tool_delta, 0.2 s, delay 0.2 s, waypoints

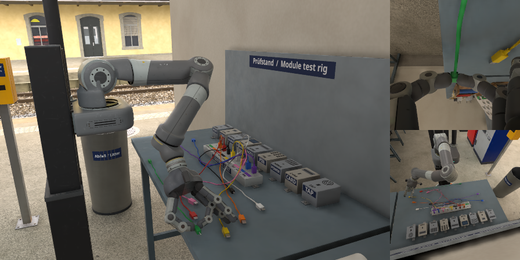R -8 508 755, 30 76 -57, 92 -8 38, 6, tips 0 -17 157, 30 105 172, 0 12 160, -30 98 175. Base. Camera 554, -1 28 96, 100 3 0

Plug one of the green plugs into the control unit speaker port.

R492507480501500501494t500510495i500502499m500483490r500498500 B500500500
